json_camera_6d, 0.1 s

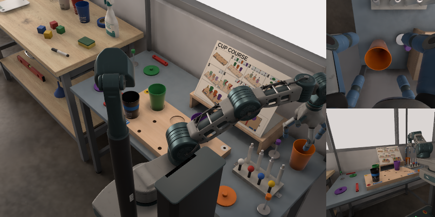R 563 109 1399, 0 74 68, 5 -68 73, 108, tips 0 -63 157, 63 0 157, 0 63 157, -63 0 157. Base. Camera 1226, 0 -74 -68
{"arm": {"position": [0.563, 0.109, 1.399], "rotation": [-0.999, -0.030, 0.036, 0.047, -0.677, 0.735], "gripper": 0.108, "thumb": [0.000, -0.063, 0.157], "index": [0.063, 0.000, 0.157], "middle": [0.000, 0.063, 0.157], "ring": [-0.063, 0.000, 0.157]}, "base": [0.000, 0.000, 0.000]}

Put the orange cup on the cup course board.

{"arm": {"position": [0.570, 0.113, 1.409], "rotation": [-0.999, -0.027, 0.039, 0.047, -0.678, 0.734], "gripper": 0.108, "thumb": [0.000, -0.064, 0.157], "index": [0.063, 0.000, 0.157], "middle": [0.000, 0.064, 0.157], "ring": [-0.064, 0.000, 0.157]}, "base": [0.000, 0.000, 0.000]}
